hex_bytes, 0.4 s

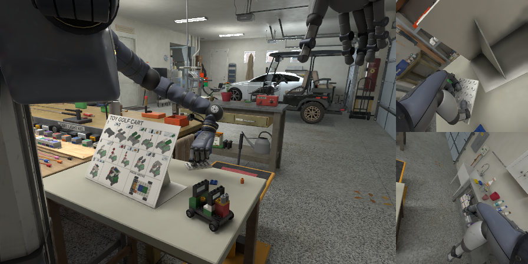R 218 -28 400, 0 100 0, 92 0 40, 96, tips 15 -12 123, 21 106 124, 4 106 125, -13 107 122, -28 104 102. L 5 355 849, 0 100 1, 48 -1 87, 16, tips 17 -25 107, 17 -67 108, 6 -45 63, -10 -42 56, -22 -42 51. Base. Camera 458, 0 25 97, 100 -1 0

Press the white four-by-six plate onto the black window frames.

8008008008008008000008008008008008008008008008008008008008008008004D84E669C8097ECE82FE5800800800800800800800800800800800800800800800800800800
